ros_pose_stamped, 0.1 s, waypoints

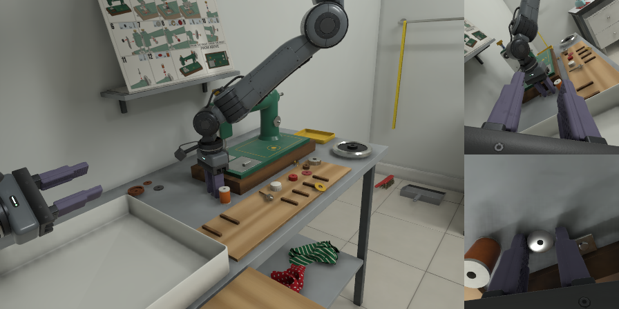R 261 -49 12, 0 0 -100, 97 -24 0, 31. L 153 327 225, 1 -100 0, -72 -1 -69, 38. Base. Camera -373 507 449, 66 -66 -36, -73 -68 -7
right_pose: {position: {x: 0.2609, y: -0.0487, z: 0.0120}, orientation: {x: -0.789, y: -0.615, z: 0.000, w: 0.000}}
right_gripper: {position: 0.0315}
left_pose: {position: {x: 0.1534, y: 0.3275, z: 0.2251}, orientation: {x: 0.282, y: -0.649, z: 0.651, w: 0.275}}
left_gripper: {position: 0.0379}
base: {forward: 0.0000, left: 0.0000, turn_left: 0.000}

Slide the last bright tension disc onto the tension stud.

right_pose: {position: {x: 0.2598, y: -0.0484, z: 0.0116}, orientation: {x: -0.791, y: -0.612, z: 0.000, w: -0.002}}
right_gripper: {position: 0.0205}
left_pose: {position: {x: 0.1537, y: 0.3273, z: 0.2254}, orientation: {x: 0.282, y: -0.649, z: 0.652, w: 0.274}}
